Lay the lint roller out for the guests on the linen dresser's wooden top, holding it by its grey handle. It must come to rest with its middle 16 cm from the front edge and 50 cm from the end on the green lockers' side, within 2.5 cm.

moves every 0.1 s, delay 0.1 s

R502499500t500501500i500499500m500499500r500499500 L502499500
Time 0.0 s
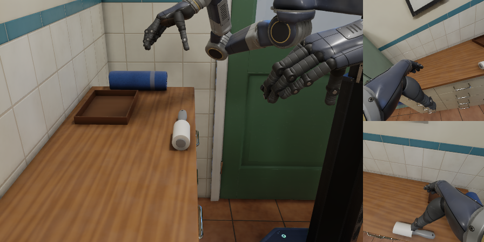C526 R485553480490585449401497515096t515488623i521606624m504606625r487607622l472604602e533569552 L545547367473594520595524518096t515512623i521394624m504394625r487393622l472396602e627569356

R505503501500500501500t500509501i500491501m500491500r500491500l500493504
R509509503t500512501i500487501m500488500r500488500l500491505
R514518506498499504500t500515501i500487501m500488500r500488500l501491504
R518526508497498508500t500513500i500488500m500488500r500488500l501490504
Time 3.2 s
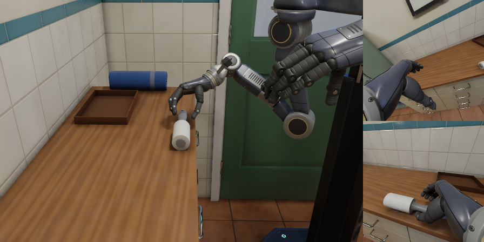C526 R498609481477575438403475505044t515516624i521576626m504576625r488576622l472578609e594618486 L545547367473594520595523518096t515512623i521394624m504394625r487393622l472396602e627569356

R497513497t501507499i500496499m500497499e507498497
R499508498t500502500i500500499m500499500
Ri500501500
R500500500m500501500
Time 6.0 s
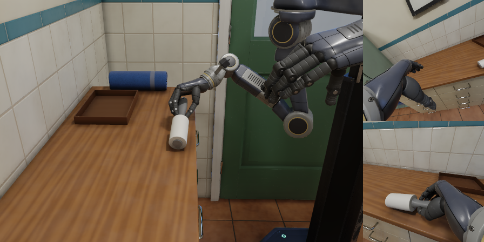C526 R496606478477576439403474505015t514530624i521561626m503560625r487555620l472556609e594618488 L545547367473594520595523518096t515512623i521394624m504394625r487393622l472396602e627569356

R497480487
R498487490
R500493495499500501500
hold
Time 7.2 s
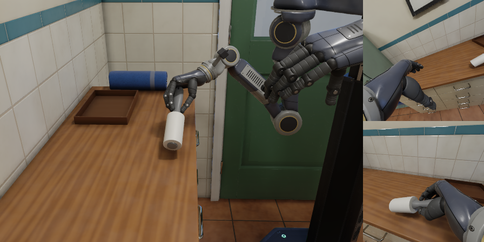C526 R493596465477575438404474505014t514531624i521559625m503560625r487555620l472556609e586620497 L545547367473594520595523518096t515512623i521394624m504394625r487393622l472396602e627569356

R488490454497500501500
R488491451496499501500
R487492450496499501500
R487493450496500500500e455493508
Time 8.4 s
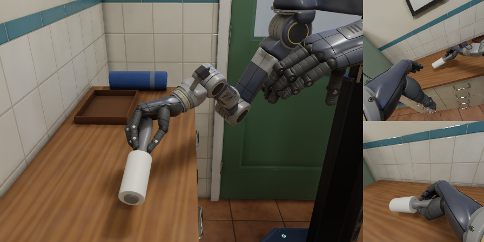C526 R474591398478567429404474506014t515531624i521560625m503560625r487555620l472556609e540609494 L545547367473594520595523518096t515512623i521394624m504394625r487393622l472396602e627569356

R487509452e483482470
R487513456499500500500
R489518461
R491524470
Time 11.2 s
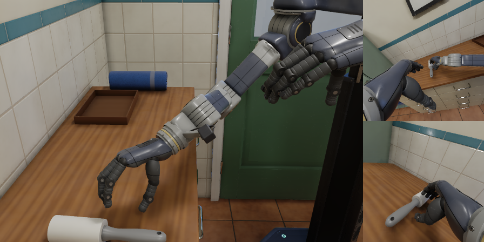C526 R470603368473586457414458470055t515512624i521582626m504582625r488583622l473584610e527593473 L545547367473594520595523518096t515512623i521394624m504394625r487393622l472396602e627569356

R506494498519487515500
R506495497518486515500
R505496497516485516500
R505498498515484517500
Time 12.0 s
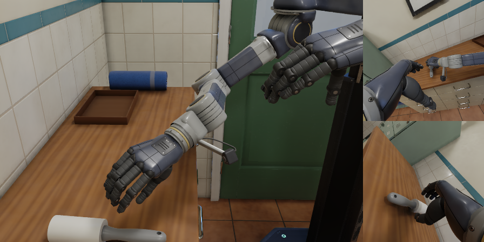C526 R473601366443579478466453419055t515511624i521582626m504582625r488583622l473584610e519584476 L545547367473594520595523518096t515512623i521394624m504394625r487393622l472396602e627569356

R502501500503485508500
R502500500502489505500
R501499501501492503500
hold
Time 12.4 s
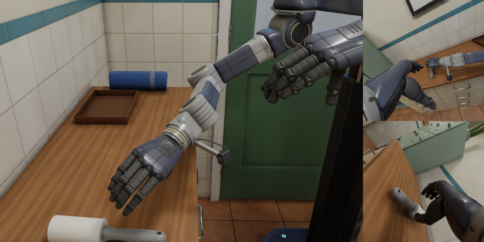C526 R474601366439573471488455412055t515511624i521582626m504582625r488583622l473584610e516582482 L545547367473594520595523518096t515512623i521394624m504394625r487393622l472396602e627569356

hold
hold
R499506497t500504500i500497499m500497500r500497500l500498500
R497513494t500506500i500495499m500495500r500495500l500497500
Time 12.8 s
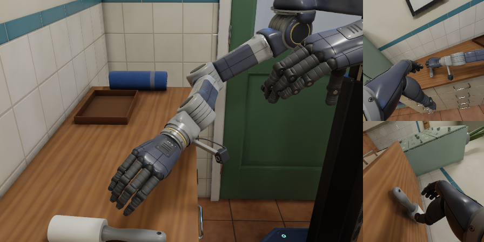C526 R473602365439573469490455411055t515512624i521582626m504582625r488583622l473584610e515581483 L545547367473594520595523518096t515512623i521394624m504394625r487393622l472396602e627569356

R495519491500499500500i500495500r500495500l500497500
R494521490t500504500i500496500m500495500r500495500l500497500
R494519492t500502500i500499500m500499500l500496500
R496515494t500508499i500496500m500498500
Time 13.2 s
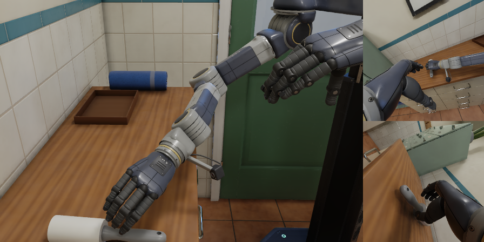C526 R471610361439573469491455411043t515518624i521576625m504576625r488577622l473580610e517583478 L545547367473594520595523518096t515512623i521394624m504394625r487393622l472396602e627569356

R498509496t500501500i500499500
R498505498t501508499i500495500m500497500
Rt500498500i500501500m500499500
Ri500501500
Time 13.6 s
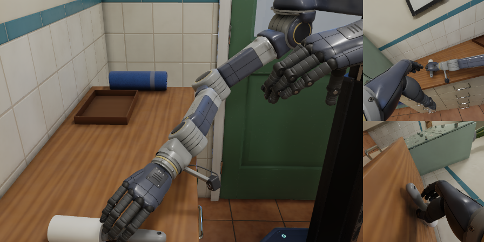C526 R469615359439573469491455411034t515524623i521572625m504574625r488576622l473578610e519584475 L545547367473594520595523518096t515512623i521394624m504394625r487393622l472396602e627569356

R501499501t500495501
Rt500498501
hold
hold
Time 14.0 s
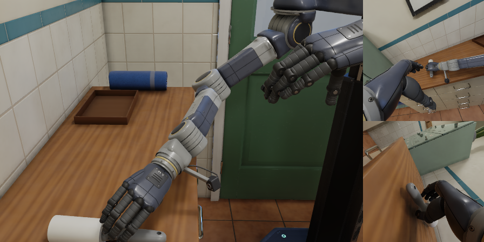C526 R469614359439573469491455411039t515519624i521574625m504574625r488576622l473578610e519584475 L545547367473594520595523518096t515512623i521394624m504394625r487393622l472396602e627569356

Rt500505500i500496500m500495500r500494499l500497500
R500500502
Rt500505500i500496500m500495500r500495500l500497500
Rt500504500i500496500m500495500r500496500l500497500
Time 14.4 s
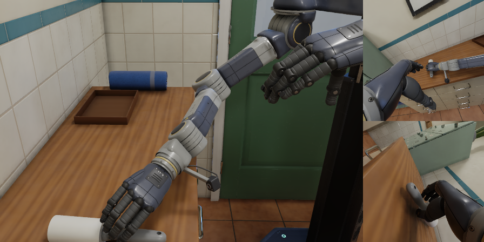C526 R469615359439573469491455411031t515524624i521571625m504569625r488570621l473575610e519584475 L545547367473594520595523518096t515512623i521394624m504394625r487393622l472396602e627569356

Rt500504500i500496500m500496500r500495500l500496500
Rt500504500i500496500m500495500r500495500l500496500
Rt500505500i500496500m500495500r500495500l500496500
Rt500505500i500496500m500495500r500495500l500495500
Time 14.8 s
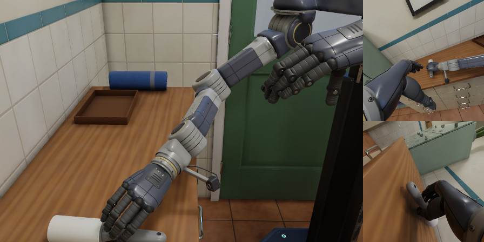C526 R469615359439573469491455411021t515528625i521566625m504564625r488565622l473570610e519584475 L545547367473594520595523518096t515512623i521394624m504394625r487393622l472396602e627569356

Rt499500500i500496500m500501500r500495500l500495500
Rt500506498i500498499m500499499l500493500
R501499501500501499500t501515495i499495498m500496498
Rt502523492i499491497m500494498
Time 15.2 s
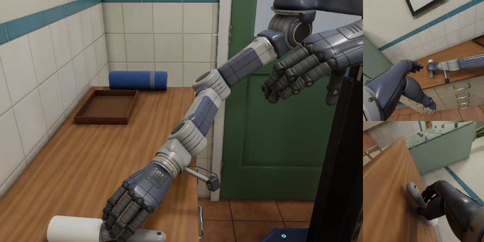C526 R469615360439573469491455411019t515529624i521564625m504563625r488559622l472563610e519584475 L545547367473594520595523518096t515512623i521394624m504394625r487393622l472396602e627569356

Ri499489497m501493498
hold
Ri500488496m501492497
hold
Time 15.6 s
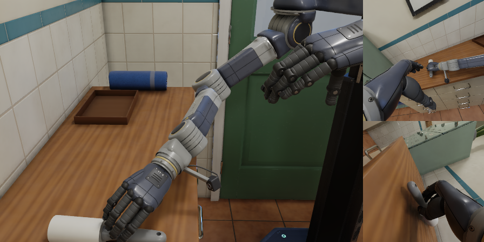C526 R469615359440574469490455411017t515532624i521565625m504564626r488559622l472561610e519584475 L545547367473594520595523518096t515512623i521394624m504394625r487393622l472396602e627569356

hold
R501497501
R501494501
R501490501
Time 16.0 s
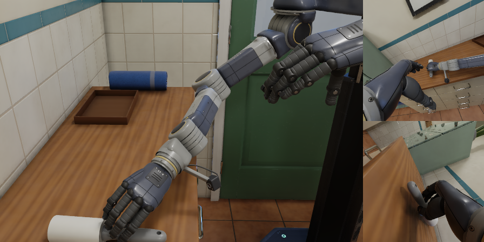C526 R469614360440574469490455411016t515532624i522564625m504563625r488559622l472561610e519584475 L545547367473594520595523518096t515512623i521394624m504394625r487393622l472396602e627569356

R503488501
R504487501
R505488502
R505490502
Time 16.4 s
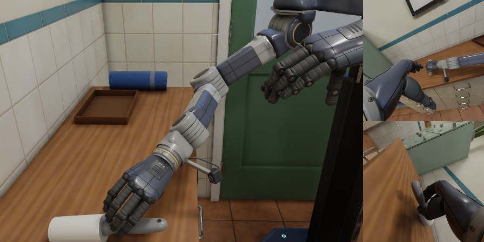C526 R470609360440574469490455411016t515532624i522564625m505563625r488559622l472561610e518582476 L545547367473594520595523518096t515512623i521394624m504394625r487393622l472396602e627569356

R504493501
R502496501
R501498501
hold
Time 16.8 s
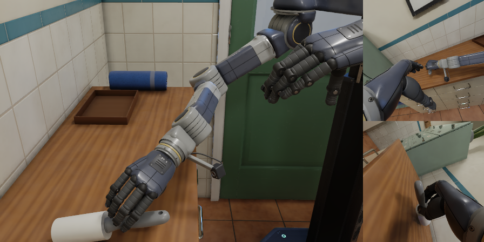C526 R471607360440574469490455411016t515532623i522564625m505563625r488559622l472561610e517581476 L545547367473594520595523518096t515512623i521394624m504394625r487393622l472396602e627569356

Rt503519494
hold
R502501501
R503504501
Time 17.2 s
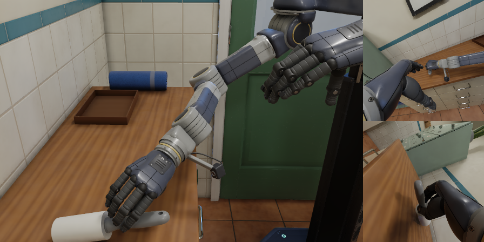C526 R471607360440574469490455411016t516532624i522565625m505562625r488559622l472561610e517581476 L545547367473594520595523518096t515512623i521394624m504394625r487393622l472396602e627569356

R504508501
R503510502500500501500e503504499
R503511502
R502509501
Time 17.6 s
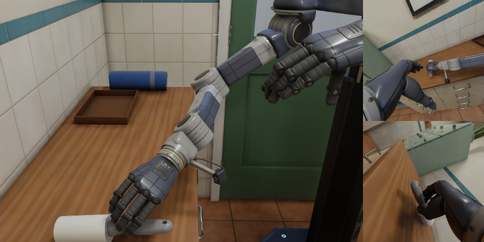C526 R472611360439573469490455411016t516532624i522564625m504562625r488559622l472561610e518583477 L545547367473594520595523518096t515512623i521394624m504394625r487393622l472396602e627569356

R501507501
R501505501
R501504501
hold
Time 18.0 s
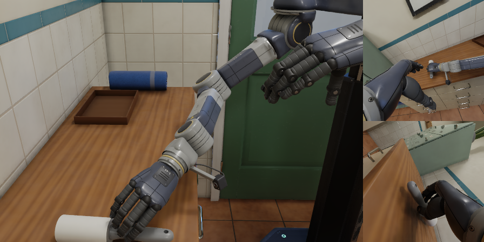C526 R473614360439573469490455411016t516532624i522564625m504562625r488559622l472561610e520585477 L545547367473594520595523518096t515512623i521394624m504394625r487393622l472396602e627569356

hold
hold
Rt501510497i499494498m500496499
Rt499500500i500499500m500499500
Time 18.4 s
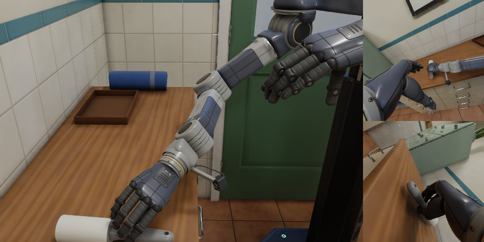C526 R473615360439573469490455411016t516532624i522564625m504563625r488559622l472561610e520586476 L545547367473594520595523518096t515512623i521394624m504394625r487393622l472396602e627569356

Rt500499500i500502500m500502500r500502500l500502500
Rt500498500i500503500m500503500r500503500l500503500
Rt500497500i500504500m500504500r500505500l500505500
Rt500491500i500508500m500508500r500511500l500512500
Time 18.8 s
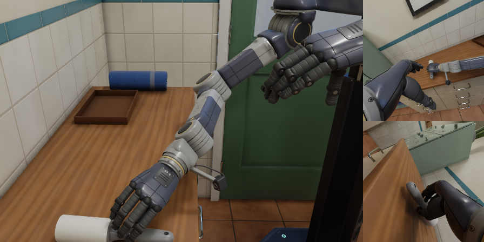C526 R473615360439573469490455411022t516529624i522567625m504565625r488561622l472564610e520586476 L545547367473594520595523518096t515512623i521394624m504394625r487393622l472396602e627569356

Rt500488500i500510500m500511500r500516500l499515500
Ri499507500r500512500l500512499
hold
Rm500502500r500502500
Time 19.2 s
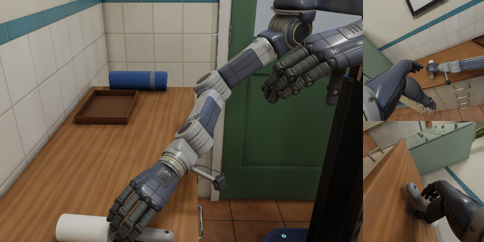C526 R473615360439573469490455411044t516517624i521577625m504576625r488577622l472579609e520586476 L545547367473594520595523518096t515512623i521394624m504394625r487393622l472396602e627569356

hold
Rt499500500
R501497501
R503493502
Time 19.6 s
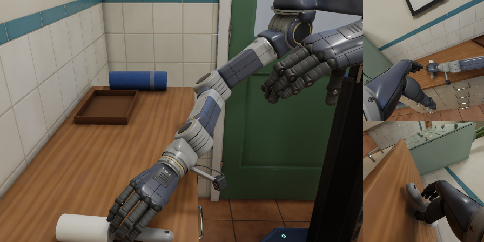C526 R473615360439573469490455411045t515516624i521577625m504577625r488578622l472580609e520586476 L545547367473594520595523518096t515512623i521394624m504394625r487393622l472396602e627569356

R505487503
R507482504
R509477506
R512472507
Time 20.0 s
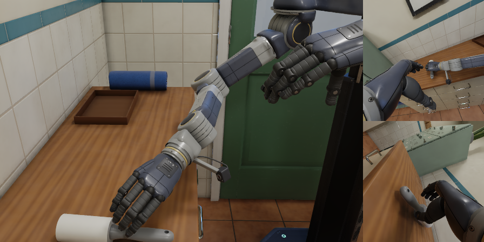C526 R475609361439573469490455411045t515516624i521577625m504577625r488578622l472580609e519584478 L545547367473594520595523518096t515512623i521394624m504394625r487393622l472396602e627569356

R514468507e491487506
R515466508
R516469508
R514475508
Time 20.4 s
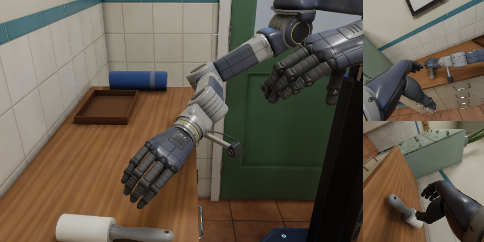C526 R481595364439573469490454412045t515516624i521577625m504577625r488578622l472580609e515580481 L545547367473594520595523518096t515512623i521394624m504394625r487393622l472396602e627569356

R511480506
R508486505
R505491503
hold
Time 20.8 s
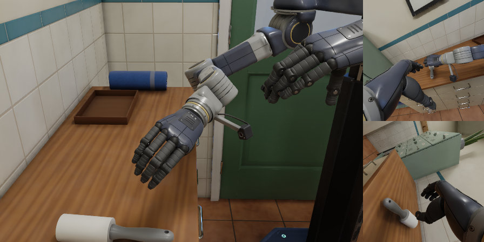C526 R485588366439573469490455411045t515516624i521577625m504577625r488578622l472580609e514578482 L545547367473594520595523518096t515512623i521394624m504394625r487393622l472396602e627569356

R502498501
hold
hold
hold
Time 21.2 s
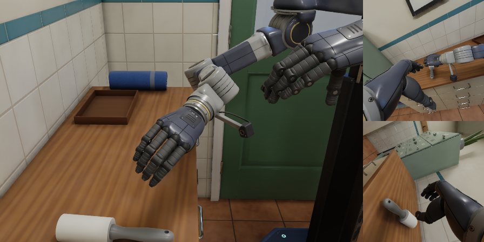C526 R485587367439573469490455411045t515516624i521577625m504577625r488578622l472580609e513577483 L545547367473594520595523518096t515512623i521394624m504394625r487393622l472396602e627569356

hold
hold
hold
hold
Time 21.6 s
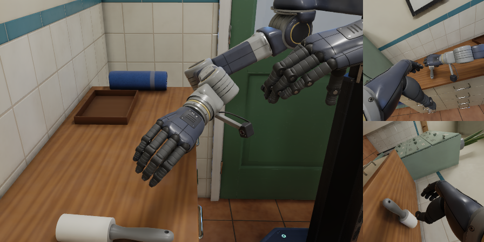C526 R485587367439573469490455411045t515516624i521577625m504577625r488578622l472580609e513577483 L545547367473594520595523518096t515512623i521394624m504394625r487393622l472396602e627569356

hold
hold
hold
hold
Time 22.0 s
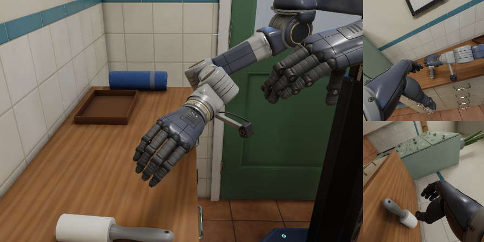C526 R485587367439573469490455411045t515516624i521577625m504577625r488578622l472580609e513577483 L545547367473594520595523518096t515512623i521394624m504394625r487393622l472396602e627569356

hold
hold
hold
hold
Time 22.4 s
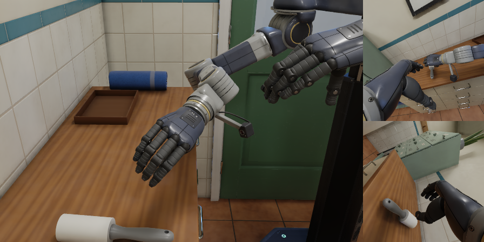C526 R485587367439573469490455411045t515516624i521577625m504577625r488578622l472580609e513577483 L545547367473594520595523518096t515512623i521394624m504394625r487393622l472396602e627569356

done
